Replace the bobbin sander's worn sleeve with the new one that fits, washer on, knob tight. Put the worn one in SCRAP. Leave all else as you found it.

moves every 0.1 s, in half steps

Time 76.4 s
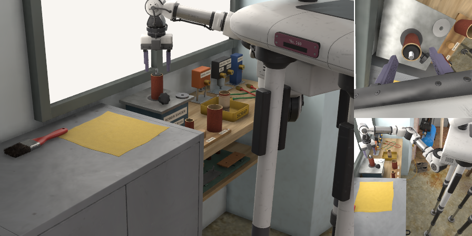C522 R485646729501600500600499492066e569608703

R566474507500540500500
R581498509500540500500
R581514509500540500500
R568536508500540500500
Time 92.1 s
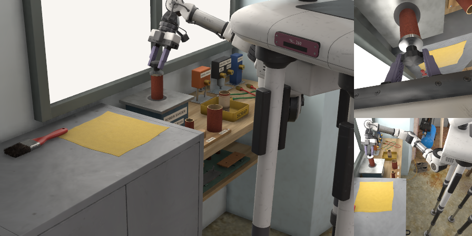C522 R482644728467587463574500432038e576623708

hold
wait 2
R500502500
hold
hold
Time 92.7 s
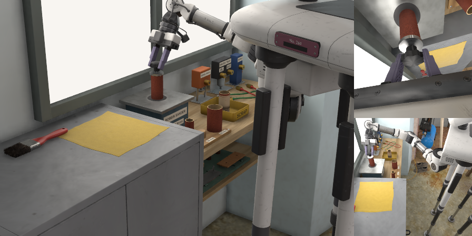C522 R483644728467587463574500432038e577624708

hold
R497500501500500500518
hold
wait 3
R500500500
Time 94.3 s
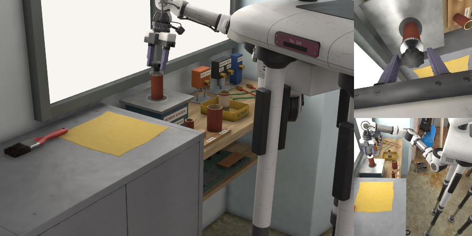C522 R483644729484597483574500432056e572613705

R505498504527500474500
R503498503521500480500
R502498501511500489500
hold
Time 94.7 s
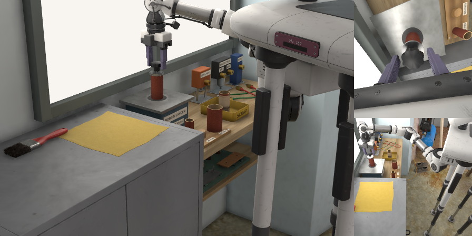C522 R484644729500600499574499432056e568608703

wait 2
R498500499
R498500499500500500460
R498500499500500500460
R500500500500500500460
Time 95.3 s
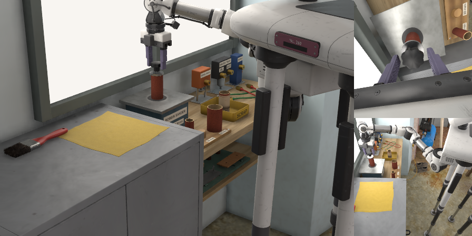C522 R484644729500600500574500432053e568608703

R500500500500500500460
R500500500500500500461
hold
R500500500500508500500
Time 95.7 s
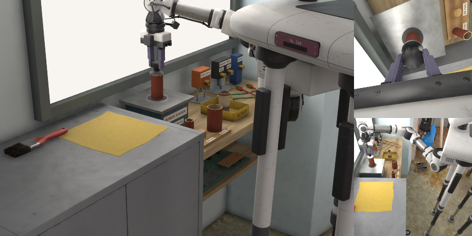C522 R484644729500600500574500432038e568608703

R500500500500544500500
R500500500500584500500
R500500500502608501500
R500500500502612501500
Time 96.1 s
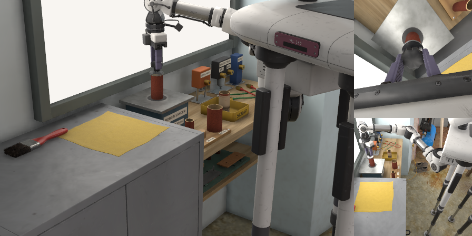C522 R484644729500600499534499406038e568606702

R500500500502612501500
R500500500503612499500
R500500500503614499500
R501500498503614499500
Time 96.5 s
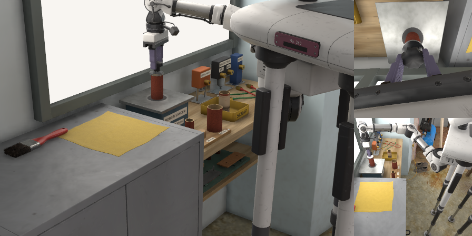C522 R484644729499600498449498414038e568602701

R501502498503612499500
R501502498503612499500e503498499
R501502498503614499500
R501502498503614499500e499504502
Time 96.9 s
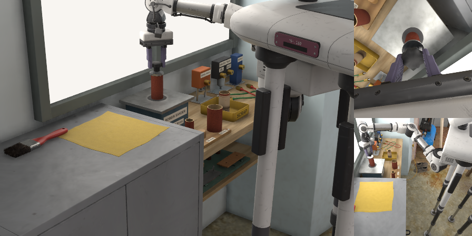C522 R484644729498600499403498476038e569600700

R501502498503612497500e497502501
R501502498501612498500
R499502497501612498500e497502501
R499502497501614498500e496504500
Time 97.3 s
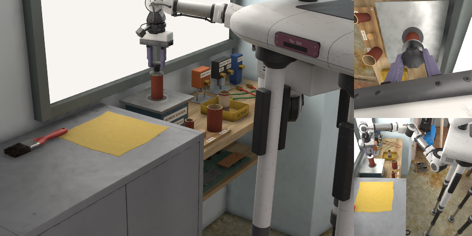C522 R484644729499600500414499551038e569600700

R499502497501614498500
R499502497501612498500
R498502499501612498500
R498502499501606498512
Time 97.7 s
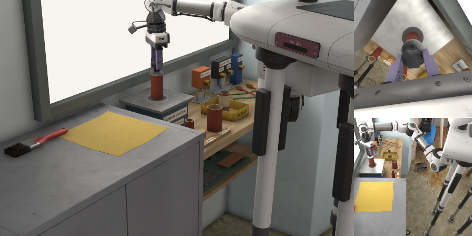C522 R484644729499600500475499597038e569598699

R498502499501570498500
hold
R500500500500504500500
hold
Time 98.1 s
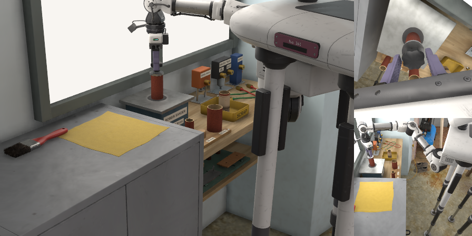C522 R484644729500600500496500600050e568596698

hold
hold
hold
R500500500500454500500
R500500500500408500500
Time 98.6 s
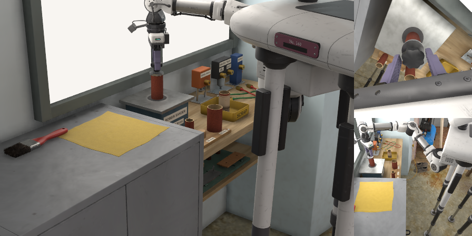C522 R484644729500600500477499597050e569596698

R498502499500384500500
R500502500498382499500
R500500500498382499500
R500500500500380500500
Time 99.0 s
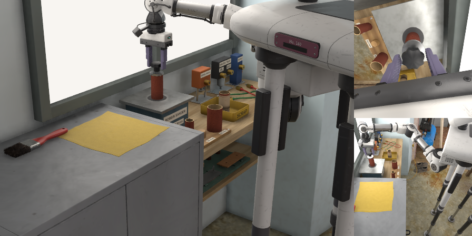C522 R484644729499600500413500549050e569601701

R498500499500380500500
R500500500500382500500
R500500500500382500500
R500500500498382499500
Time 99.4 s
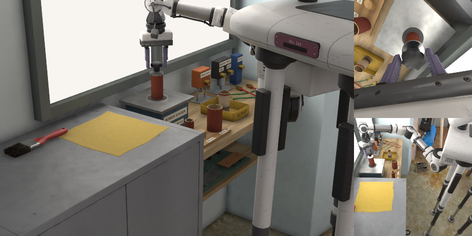C522 R484644729499600500402499479050e569605702

R500500500498380499500
R500500500500380500500
R500502500500382500500
R500500500500382500500
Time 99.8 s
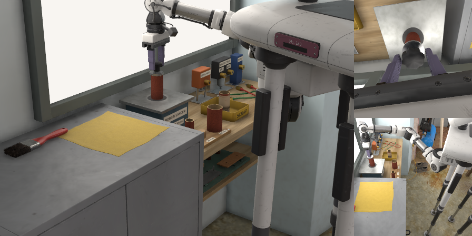C522 R484644729500600500449499414050e568609703

R498500499498382499500
R500500500498380499500
R500500500498380499500e498498499
R500500500500382500500
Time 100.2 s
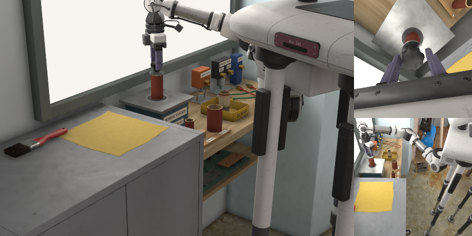C522 R484645729500600499529499404050e567611704

R500498500500382500500
R500500500498380499500
R500502500498380499500e501492498
R500502500498382499500
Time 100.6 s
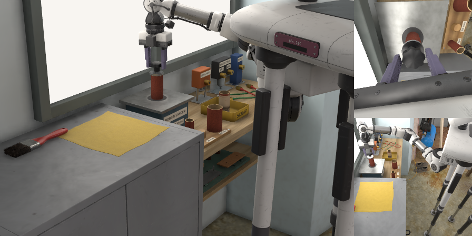C522 R484645729501600500594499466050e567611704

R502498501500382500500
R500500500500382500500
R500500500498380499500e500504500
R500500500498380499500e501488496
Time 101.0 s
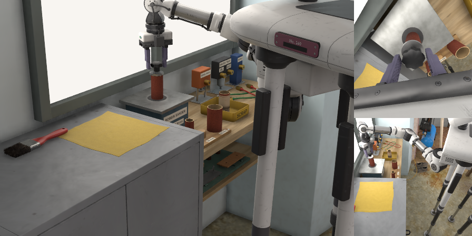C522 R484644729500600500588500547050e567612704

R500500500498382499500
R500500500500390500500
R500502500500426500500
R500500500
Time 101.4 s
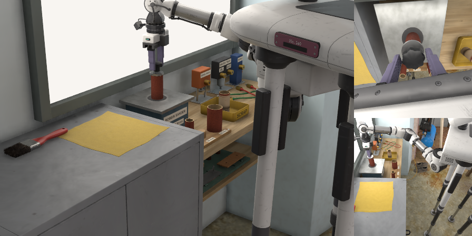C522 R484645729500600501544500590050e567611704

hold
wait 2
R500500500500500500460
R500500500500500500460
R500500500500500500460
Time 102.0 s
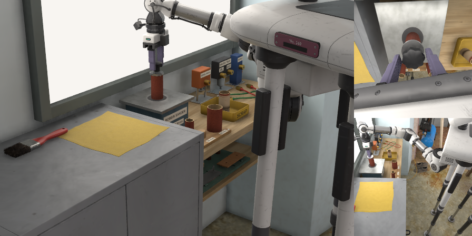C522 R484644729500600501544499590050e567612704

R500500500500500500460
R500500500500500500490
R500500500500500500490
R500500500500524500490
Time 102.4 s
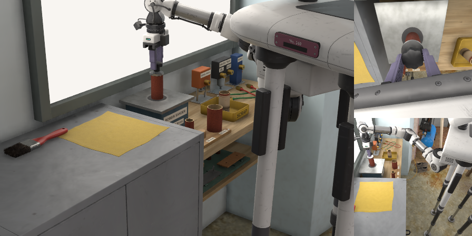C522 R484644729500600501544499590038e567612704

R500500500500568500500
R500500500500604500500
R500500500502618501500
R500500500502618501500
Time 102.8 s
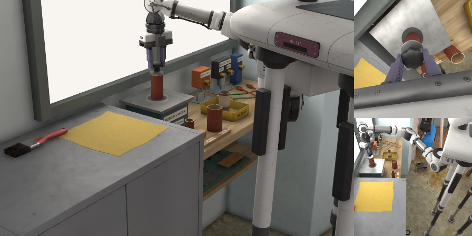C522 R484644729500600500592500540038e567610704

R500500500502618501500
R500500500502620501500
R500500500503620499500e504476491
R500500500503620499500
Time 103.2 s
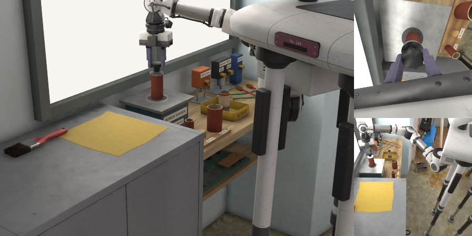C522 R484644729500600499591499459038e568606703

R500500500503618499500
R500500500503618499500
R500500500503618499500
R500500500503620499500
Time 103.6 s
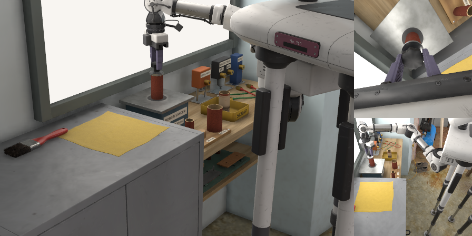C522 R484645729500600499532499405038e568602701

R500500500503620499500e502490494
R500500500503620499500
R500500500503618499500e501494496
R500500500503618499500e501504503
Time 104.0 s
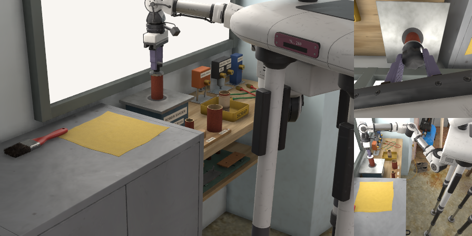C522 R484645729499600499452498412038e569600700

R500500500503620499500
R500500500503620499500e500498500
R500500500503620497500e498502499
R500500500503618497500
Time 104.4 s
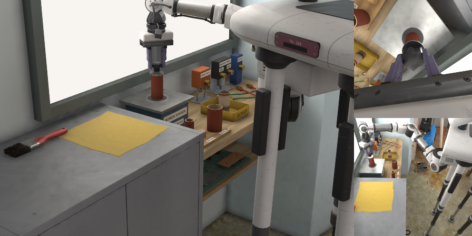C522 R484645729498600499403498476038e569601701

R500500500503618497500e498500499
R500500500501620496500
R500500500501620498500e496496499
R500500500501620498500e496504500
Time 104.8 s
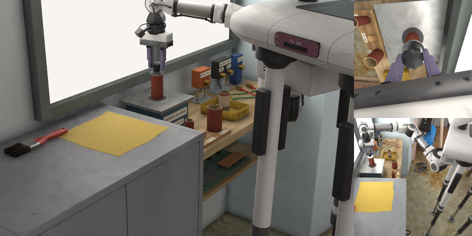C522 R484645729499600500417499555038e569600700

R500500500501618498500
R500500500501618498500
R500500500501620498500
R500500500501596498512
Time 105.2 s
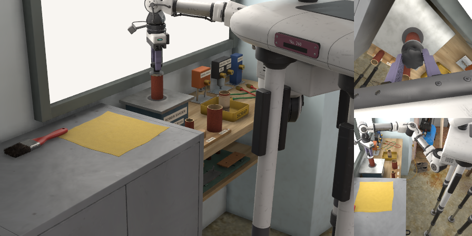C522 R484645729499600500484499599038e569598699

R500500500501550498500
hold
R500500500500502500500
hold
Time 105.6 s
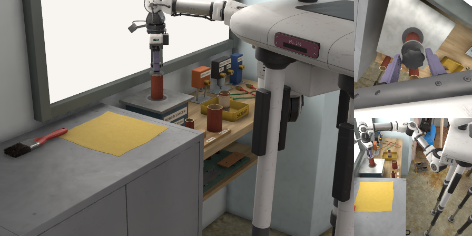C522 R484645729499600500497500600050e569597698

hold
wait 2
R500500500500454500500
R500500500500408500500
R500502500498382499500
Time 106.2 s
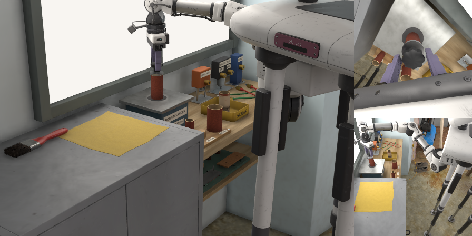C522 R484645729499600501477499597050e569598699

R500502500499382497500e499530514
R500500500500380500500
R500500500500380500500
R500500500500382500500
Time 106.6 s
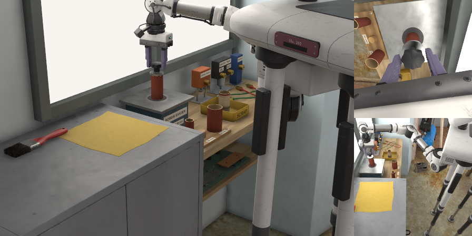C522 R484645729499600500408499540050e569604702

R498500499498382499500
R500500500498382499500
R500500500500380500500
R500500500500380500500
